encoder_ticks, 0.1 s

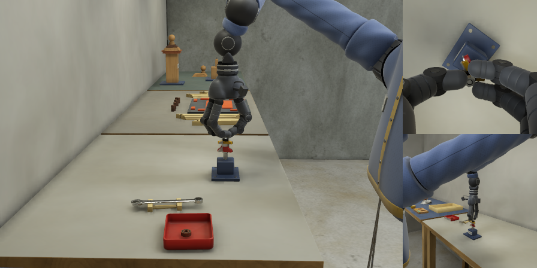R joints 126 28 -110 127 -70 23 150, 575 -66 121, 0 -1 -100, 79 61 -1, 2, tips 0 -14 159, 15 7 158, -15 14 161. Torso joints 563. Base. Camera 447 1229 440, 15 -96 -23, -99 -15 -1
3482,2371,791,3497,1257,2315,3754,2,0,-14,159,15,7,158,-15,14,161,563,0,0,2048

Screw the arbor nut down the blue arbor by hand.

3496,2371,775,3502,1273,2317,3551,11,0,-19,159,15,12,158,-15,19,161,563,0,0,2048
